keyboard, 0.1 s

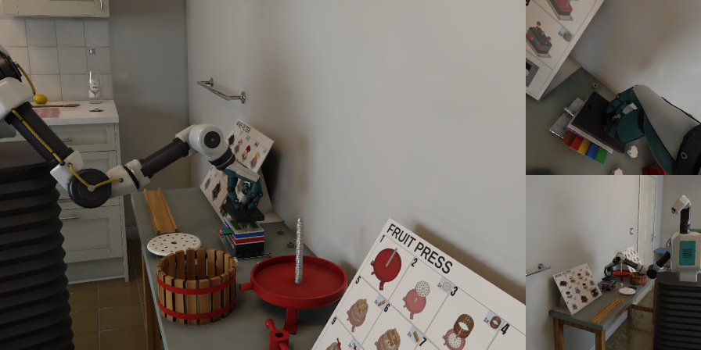R -47 470 1350, 1 100 0, 93 -1 36, 17, tips 14 30 124, 24 62 125, 7 62 125, -10 43 56, -22 42 51. Base. Camera 596, 0 27 96, 100 -1 0

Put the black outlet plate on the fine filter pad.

> a1 f5 x15
